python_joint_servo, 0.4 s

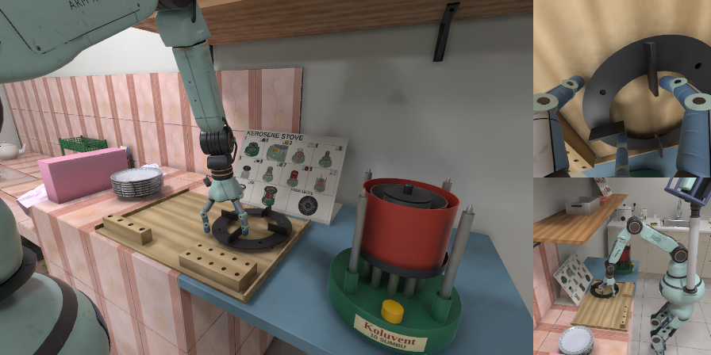R joints -7 46 104 -16 20 68, 483 45 38, 7 -7 -100, 69 -71 10, 117, tips 0 -67 147, 57 33 146, -58 33 147. Torso joints 288. Base. Camera -50 -365 406, 83 45 -32, 48 -88 1
arm.servo_j([-0.125, 0.810, 1.814, -0.280, 0.346, 1.184])
arm.gripper.move(0.117)
arm.move_thumb(0.000, -0.067, 0.147)
arm.move_index(0.057, 0.033, 0.146)
arm.move_middle(-0.058, 0.033, 0.147)
torso.move(0.288)
base.move(0.000, 0.000, 0.000)

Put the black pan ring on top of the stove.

arm.servo_j([-0.125, 0.835, 1.806, -0.296, 0.327, 1.201])
arm.move_index(0.057, 0.034, 0.146)
arm.move_middle(-0.058, 0.033, 0.146)
